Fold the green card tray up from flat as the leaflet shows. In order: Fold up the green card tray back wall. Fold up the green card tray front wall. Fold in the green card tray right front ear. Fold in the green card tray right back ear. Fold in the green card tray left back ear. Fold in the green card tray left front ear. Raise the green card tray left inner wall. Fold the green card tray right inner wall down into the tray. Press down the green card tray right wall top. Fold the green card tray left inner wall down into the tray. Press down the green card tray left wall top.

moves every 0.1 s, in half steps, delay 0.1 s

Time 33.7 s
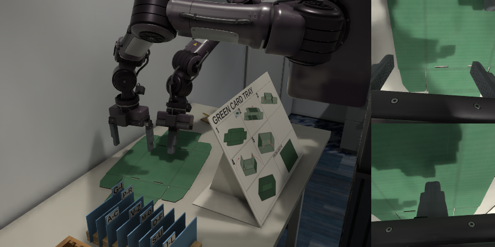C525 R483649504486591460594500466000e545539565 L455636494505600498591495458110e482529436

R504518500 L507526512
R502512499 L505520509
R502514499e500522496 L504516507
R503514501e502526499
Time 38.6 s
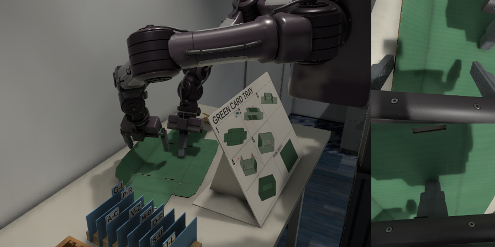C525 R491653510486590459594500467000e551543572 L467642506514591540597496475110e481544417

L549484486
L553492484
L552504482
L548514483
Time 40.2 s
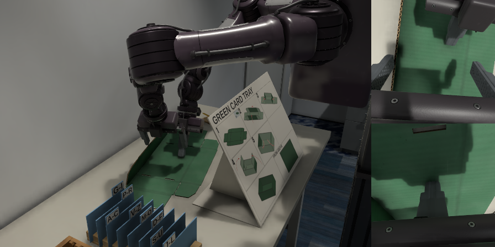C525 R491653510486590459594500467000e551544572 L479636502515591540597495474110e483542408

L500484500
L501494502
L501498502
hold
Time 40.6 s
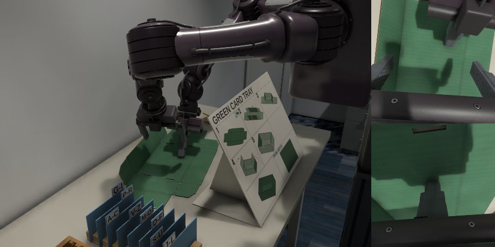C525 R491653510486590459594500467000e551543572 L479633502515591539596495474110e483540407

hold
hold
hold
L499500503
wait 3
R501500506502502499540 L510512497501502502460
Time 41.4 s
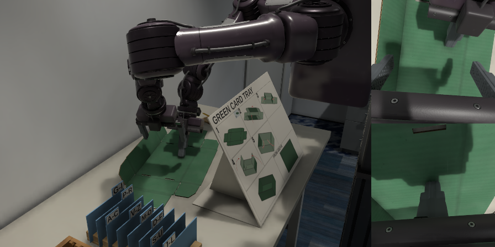C525 R491653510486590459594500467000e551543572 L479633502515591539596495474110e483540407

R501484506503502498540 L520524495503504505460
R509474500511502499540 L527534494501506506460
R523470492519502496540 L525540495502506508500
R541476486525502495540e478462478 L503542501
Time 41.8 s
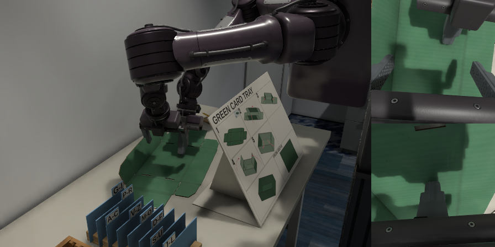C525 R491651511486592463594500466000e551541572 L482638502514591540596498471110e483543406

R549484484528504493540 L479540507501502502500
R550490483530504492540 L463536512500500500460
R550494483530504492539 L461532513500500500460
R545500486530504492500 L469522510500500500460
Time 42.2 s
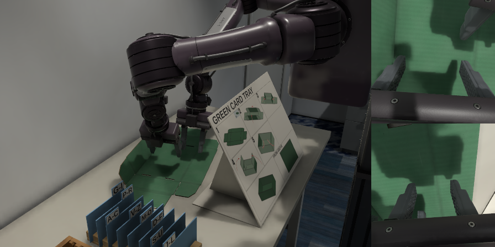C525 R501647508490598483593503463055e546534566 L478647503513591540595500470070e483547410

R536504491527504492500 L483516507500500500460
R521514497518502495500 L494512501501500502460
R507524501 L500514500
R504518503 L503514501
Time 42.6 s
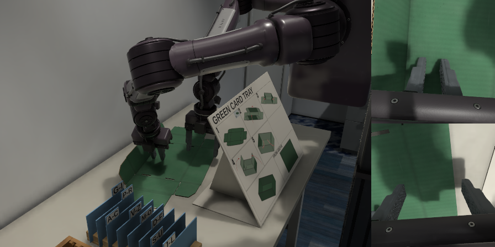C525 R508648505495600502592505462080e540534556 L473651504513590541595500469012e482549414

L504514503e500502512
L501512502
L502514499
R500500500 L502516499
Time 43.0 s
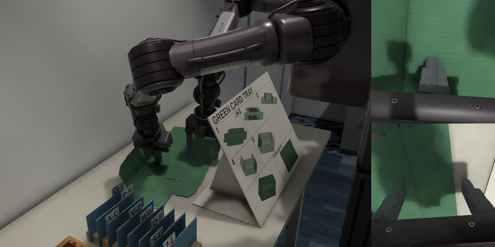C525 R508650506495600502592505462080e540535555 L473653505513590541595500469000e482550415

hold
hold
hold
hold
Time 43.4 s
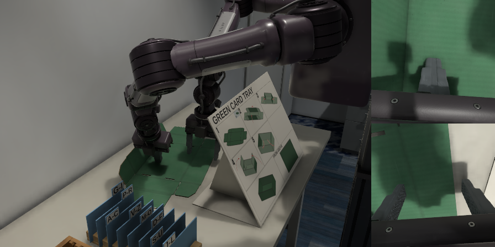C525 R508651505495600502592505462080e540535555 L473653505513590541595500469000e482550415

hold
hold
R502498503
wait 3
R501510502
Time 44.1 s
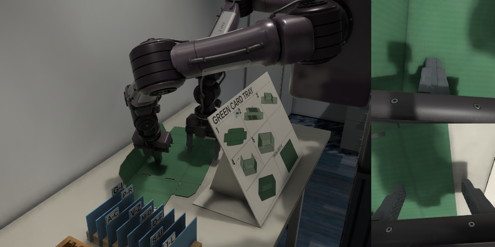C525 R509650506495600502592505462080e540535556 L473653505513590541595500469000e482550415

R499518503e497510495
R499520503500502500500e495510491
R499516503
R488508507
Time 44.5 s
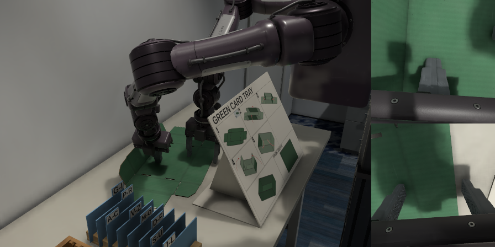C525 R508654506495600502592505461080e539537555 L473653505513590541595500469000e482550415

R478502510e500512500
R482502508e501512502
R489500504497500504500e505504509
R492498502486500508500e519510538
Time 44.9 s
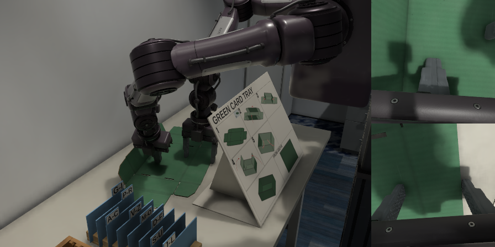C525 R506655507496600502592504462081e539539555 L473653505512590541595501470000e482550415

R493496504476500514500e538510568 L504516500497500499500
R493494504470500517500
R495494503471498514500
R493496499483490510500 L508516498
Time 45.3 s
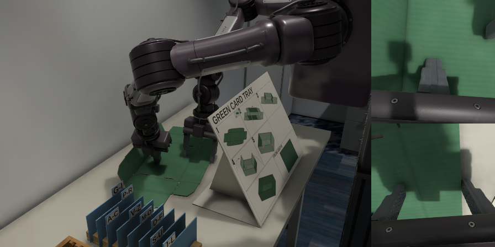C525 R505654507489598483592504462081e546541566 L473653505512590541595501470000e482550416

R491496496494482506500
R491496491497480504500
R492496493498480501500
R491490496497488502500
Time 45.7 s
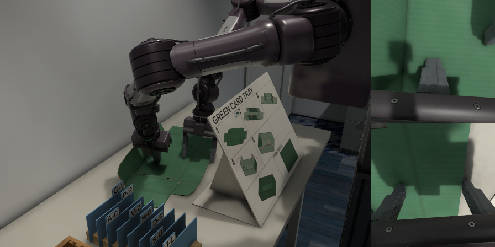C525 R505654506489597476597505475081e549541570 L472653505512590541595501470000e482550415

R489482501495496503500
R489476504491500505500
R489474504491500505500
R486470503490500506500
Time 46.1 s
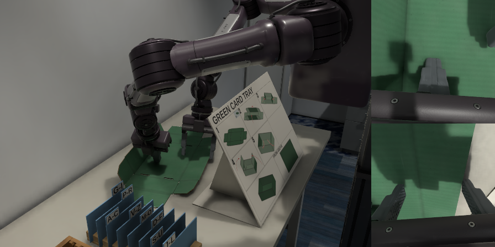C525 R504651506490595472598504478081e550540571 L472653505512590541595501470000e482550415

R483466503487500505500
R478464506485500506500e516484521
R472464507485500506500
R465466511490500503500
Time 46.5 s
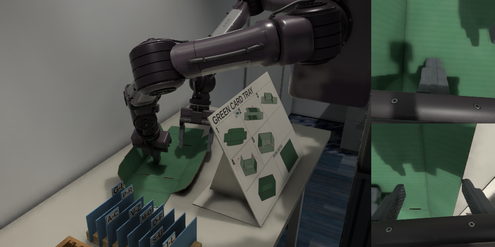C525 R502645507487592463598505479081e554537575 L472653505512590541595502470000e482550415

R457470513
R449478515
R445488517500502504500
R448502518
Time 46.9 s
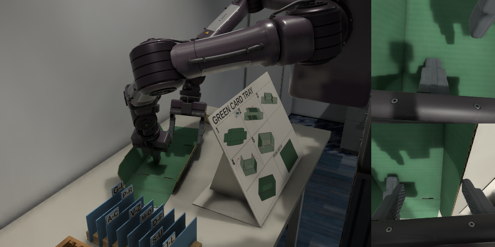C525 R493639510488591460598504479081e554535575 L472653505511590541595502470000e482550415

R453512515
R466520512
R475526509
R487528505
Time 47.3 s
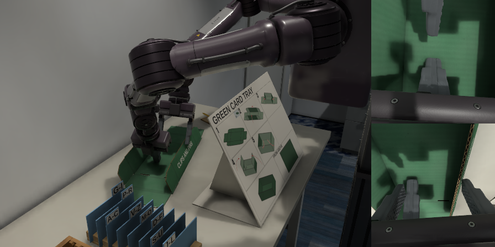C525 R484642512487590459597504478080e550537572 L472653505512590541595501470000e482550415

R493524504
R499518503
R501506502
R506484499e499486503
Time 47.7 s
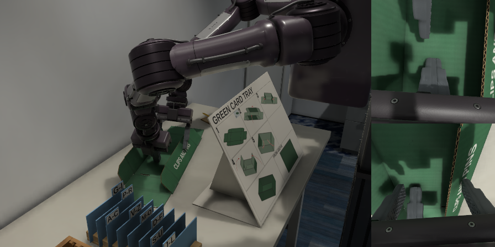C525 R483646513487590459597504478080e549540570 L472653505512590541595501470000e482550415

R514464497e510472510
R518448495e513466520
R521442497503500501500e515464515
R526460513511502496500e507464505
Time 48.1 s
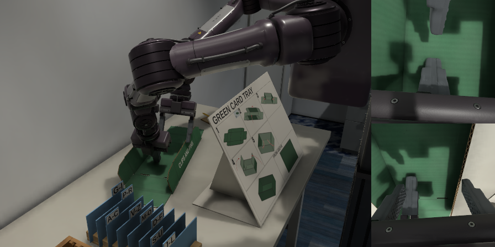C525 R486639512486591460597505478080e551535572 L472653505512590541595501470000e482550415

R533482534522506490500e500466496
R544494553528506489500e500468496
R552502569528506489500e504472500
R558504580528508489500e509476504
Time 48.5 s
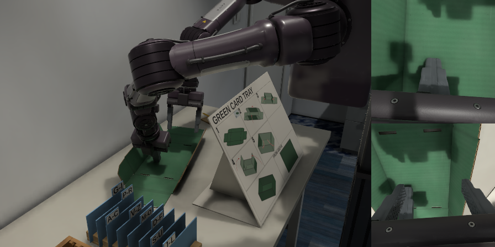C525 R493634519490596474597503475080e553527573 L472653505512590541595501470000e482550415

R559504581528506489500e514476508
R552502572524506489500e508482502
R541502557520506491500
R525502532513502495500
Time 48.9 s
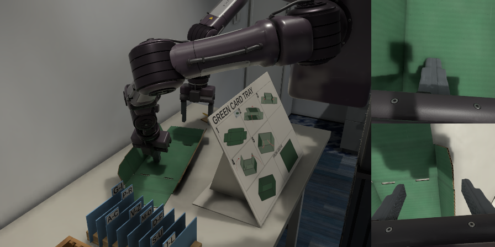C525 R506635537498600496595501470080e556522575 L472653505512590541595502470000e482550415

hold
hold
hold
hold
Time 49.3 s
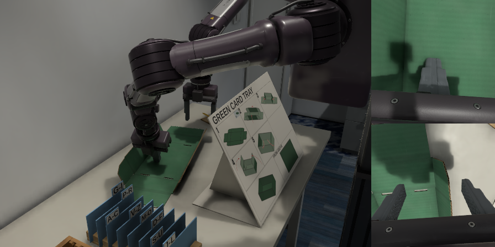C525 R508635540500600500595500470080e556521575 L472653505512590541595501470000e482550415

hold
hold
R502500499
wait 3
R495530503500498500510e491536500
R491562508500494500500e482562496
R494576506e482558492
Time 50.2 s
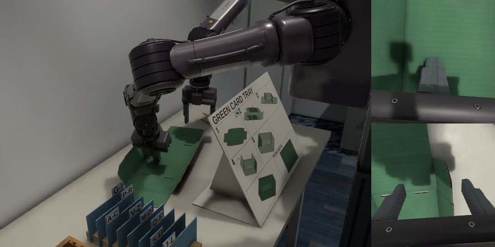C525 R507640540500600500596500471080e555524575 L472653505512590541595502470000e482550415

R493568504e486558492
R474540510e488548491
R450510521e481526483
R442500519
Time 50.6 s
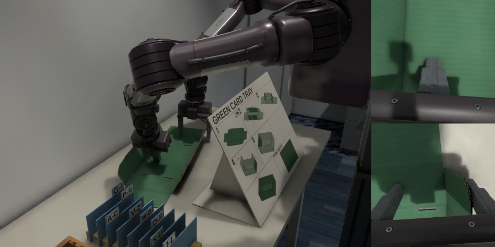C525 R502652542500600500596500472090e552536574 L472653505512590541595502470000e482550415

R444498511
R459500488
R469498469
R479498454
